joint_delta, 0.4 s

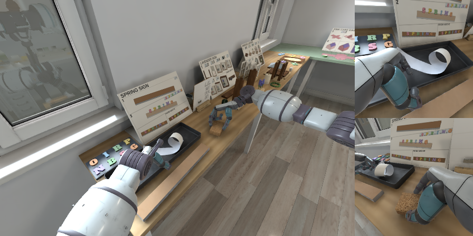R joints 47 45 -20 71 102 -71 -23, 703 -372 37, -30 61 -74, 89 45 1, 35, tips 20 20 153, 21 95 155, 9 56 79. L joints 59 40 -59 105 43 -51 74, 677 14 33, -14 -59 -79, -98 -4 20, 24, tips 24 -27 133, 25 -89 135, 9 -54 93. Torso joints 485. Base. Camera 252 227 633, 66 -46 -60, -59 -81 -3

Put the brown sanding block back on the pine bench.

R500496498491496502493501t500499500i500501500m500500500 L484499497498482512505501t500500500i500500500m499500500 B500500500
